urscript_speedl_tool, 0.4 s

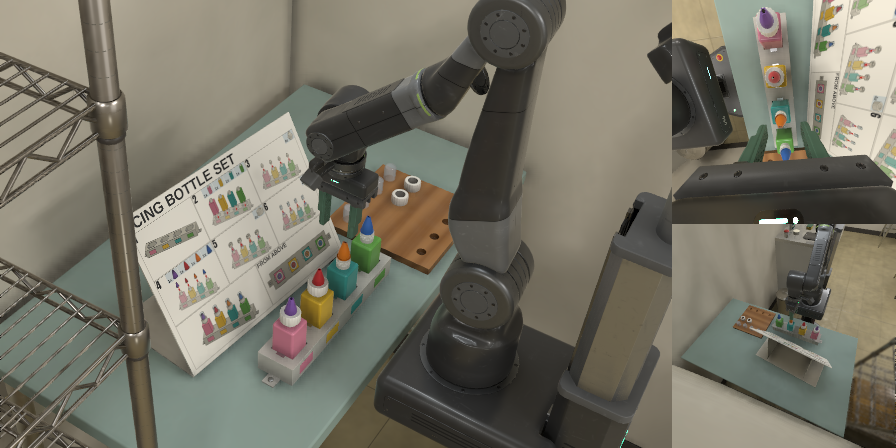R 68 1037 1201, -1 100 0, -83 0 55, 47. Base. Camera 1242, 4 65 76, 100 -6 0

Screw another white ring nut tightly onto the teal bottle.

speedl(in_tool([-0.225, 0.020, 0.029, 0.01, 0.01, -1.50]), a=5)
rq_move(147)
set_base([0.000, 0.000, 0.000])
